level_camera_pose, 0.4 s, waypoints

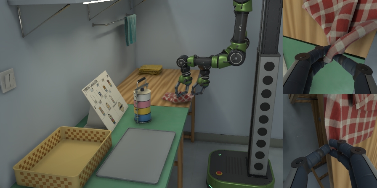R 371 770 2148, -56 82 15, -79 -57 21, 0, tips 0 -7 145, 12 5 147, -12 5 147. L 230 701 1958, -41 91 11, 88 42 -23, 0, tips 0 12 144, 12 -2 146, -12 -1 147. Base. Camera 787, -1 33 94, 100 4 0
R593693787444582515421443521000t500500500i500500500m500500500 L557675740459591511588542477000t500500500i500500500m500500500 B500500500

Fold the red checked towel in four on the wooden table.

R592684788444581515421442520001t500518491i500485492m500484492 L556670740455588512585547477000t500485493i500511494m500514492
